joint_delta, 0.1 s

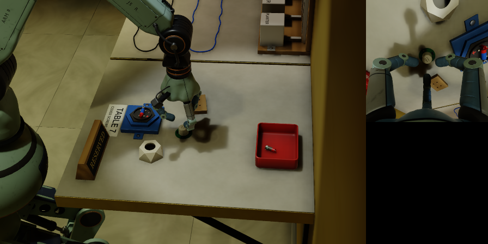R joints 15 16 112 4 42 -118, 409 -110 43, 0 0 -100, -18 98 0, 38, tips 0 -27 133, 23 13 132, -23 14 132. Torso joints 164. Base. Camera 216 -1273 1037, 13 75 -65, 98 -21 -6

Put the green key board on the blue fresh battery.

R496519507494476513499t500500500i501500500m500500500 B500500500
